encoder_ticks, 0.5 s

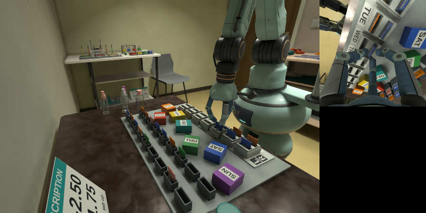R joints -29 17 133 -9 24 23, 291 170 80, 0 0 -100, 97 25 0, 19, tips 0 -20 146, 14 8 146, -15 8 146. Torso joints 287. Base. Camera 607 656 376, -17 -90 -40, -98 19 -3
1717,2243,3563,1941,2317,2313,19,0,-20,146,14,8,146,-15,8,146,287,0,0,2048

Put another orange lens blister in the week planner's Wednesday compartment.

1755,2329,3348,1981,2444,2233,24,0,-20,146,17,9,146,-18,10,146,287,0,0,2048
